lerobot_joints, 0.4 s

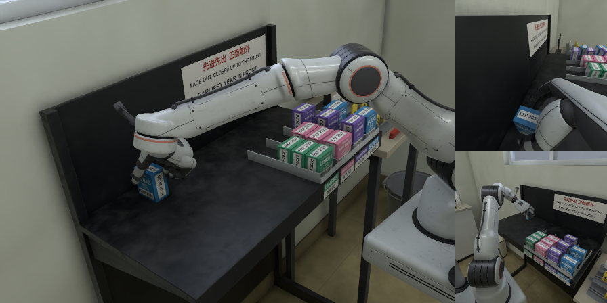R joints -55 41 65 -75 94 131, 635 483 72, 58 22 -78, 22 -97 -11, 72, tips 21 20 177, 34 113 178, 9 113 178, -14 57 93, -30 55 85. Torso joints 447. Base. Camera -262 942 651, 68 -55 -48, -66 -75 -8
{"j1.pos": -55.4, "j2.pos": 41.4, "j3.pos": 64.6, "j4.pos": -75.4, "j5.pos": 94.1, "j6.pos": 131.2, "grip.pos": 53, "thumb_x.pos": 21.3, "thumb_y.pos": 20.0, "thumb_z.pos": 176.8, "index_x.pos": 33.9, "index_y.pos": 113.2, "index_z.pos": 177.8, "middle_x.pos": 9.3, "middle_y.pos": 113.0, "middle_z.pos": 178.2, "ring_x.pos": -14.2, "ring_y.pos": 57.4, "ring_z.pos": 93.2, "little_x.pos": -30.2, "little_y.pos": 55.4, "little_z.pos": 85.0, "t1.pos": 447.1, "forward.pos": 0.0, "left.pos": 0.0, "turn_left.pos": 0.0}

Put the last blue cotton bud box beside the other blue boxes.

{"j1.pos": -55.3, "j2.pos": 41.4, "j3.pos": 64.7, "j4.pos": -74.9, "j5.pos": 93.6, "j6.pos": 131.4, "grip.pos": 53, "thumb_x.pos": 21.5, "thumb_y.pos": 19.9, "thumb_z.pos": 176.8, "index_x.pos": 33.9, "index_y.pos": 112.8, "index_z.pos": 177.8, "middle_x.pos": 9.3, "middle_y.pos": 113.1, "middle_z.pos": 178.1, "ring_x.pos": -14.3, "ring_y.pos": 57.5, "ring_z.pos": 93.2, "little_x.pos": -30.4, "little_y.pos": 55.4, "little_z.pos": 85.0, "t1.pos": 447.1, "forward.pos": 0.0, "left.pos": 0.0, "turn_left.pos": 0.0}
